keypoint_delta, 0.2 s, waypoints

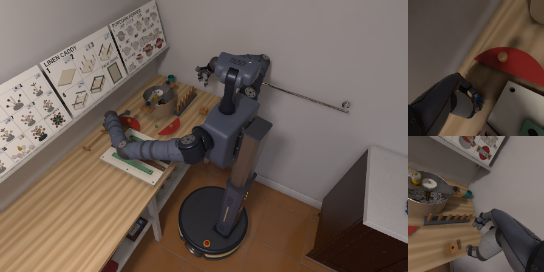R 59 967 1307, 0 100 -1, -43 0 90, 45, tips 15 17 124, 24 77 125, 6 77 125, -10 40 66, -21 39 59. L -480 1222 1069, 10 98 -14, 59 -17 -79, 1, tips 15 -35 124, 16 -57 126, 6 -44 68, -10 -40 60, -21 -40 54. Base. Camera 2090, 5 75 66, 100 -7 0

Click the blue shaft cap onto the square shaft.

R500500500502500496498500504t500500500i500500500m500500500r500500500l500500500 L500492500497501504502500497t501489496i502510496m500500498r500500498l500500498 B500500500
